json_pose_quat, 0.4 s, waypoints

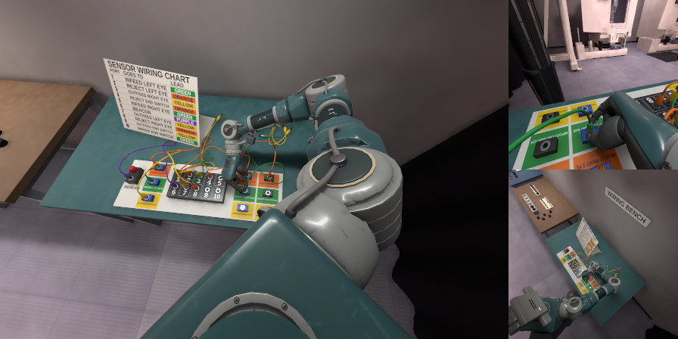R 294 -180 58, -61 -4 -79, -13 99 5, 4, tips 12 33 124, 16 59 126, 6 45 62, -10 43 56, -22 42 51. Base. Head -44 64. Camera 98 -49 695, 31 -30 -90, -70 -72 0
{"arm": {"position": [0.294, -0.180, 0.058], "rotation": [0.324, 0.071, -0.943, -0.004], "gripper": 0.004, "thumb": [0.012, 0.033, 0.124], "index": [0.016, 0.059, 0.126], "middle": [0.006, 0.045, 0.062], "ring": [-0.010, 0.043, 0.056], "little": [-0.022, 0.042, 0.051]}, "base": [0.000, 0.000, 0.000], "head": [-0.770, 1.115]}

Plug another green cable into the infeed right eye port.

{"arm": {"position": [0.293, -0.180, 0.057], "rotation": [0.324, 0.071, -0.943, -0.005], "gripper": 0.012, "thumb": [0.013, 0.027, 0.124], "index": [0.015, 0.066, 0.126], "middle": [0.006, 0.045, 0.064], "ring": [-0.010, 0.042, 0.057], "little": [-0.022, 0.042, 0.053]}, "head": [-0.769, 1.114]}
